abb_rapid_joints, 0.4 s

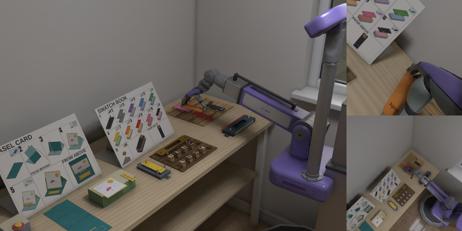R joints 4 102 74 4 -68 -12, 693 -19 110, -4 -5 -100, 99 11 -4, 93, tips 16 -20 117, 21 113 113, 4 111 121, -13 109 117, -29 101 98. Torso joints 500. Base. Camera -493 1775 1135, 53 -72 -45, -81 -59 0
MoveAbsJ [3.8,102.1,74.4,3.9,-67.7,-11.5], vmax, fine, tool0;
g_MoveTo 93.1;
Set_thumb [15.6,-19.7,117.3];
Set_index [21.4,113.2,113.5];
Set_middle [4.4,111.0,120.7];
Set_ring [-12.8,109.2,117.1];
Set_little [-28.7,101.5,98.5];
Set_torso [500.0];
Set_base [0.0,0.0,0.0];

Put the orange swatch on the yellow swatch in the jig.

MoveAbsJ [-7.1,102.9,46.7,-2.7,-69.2,0.0], vmax, fine, tool0;
Set_thumb [14.5,-17.3,117.4];
Set_index [21.4,110.2,115.1];
Set_middle [4.0,104.5,121.6];
Set_ring [-11.8,108.2,118.1];
Set_base [0.2,-0.2,0.0];
